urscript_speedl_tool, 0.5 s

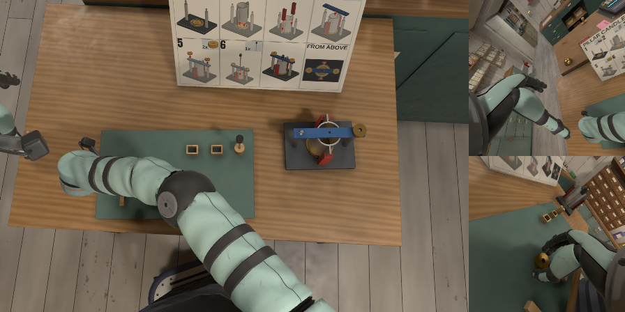R -207 945 168, 0 100 0, 99 0 15, 40, tips 12 13 104, 20 65 105, 5 65 105. L -273 480 162, 0 100 0, 33 0 -95, 81, tips 13 10 103, 18 -89 104, 3 -90 105. Base. Camera 1829, 0 98 22, 100 0 0

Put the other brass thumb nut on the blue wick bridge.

speedl(in_tool([0.000, 0.000, 0.000, 0.00, 0.00, 0.00]), a=5) # right
rq_move(178) # right
set_thumb([0.000, 0.014, 0.000]) # right
set_index([0.000, -0.014, -0.001]) # right
set_middle([0.000, -0.016, 0.000]) # right
speedl(in_tool([0.000, 0.000, 0.000, 0.00, 0.00, 0.00]), a=5) # left
rq_move(0) # left
set_thumb([0.000, 0.000, 0.000]) # left
set_index([0.000, 0.000, 0.000]) # left
set_middle([0.000, 0.000, 0.000]) # left
set_base([0.000, 0.000, 0.000])
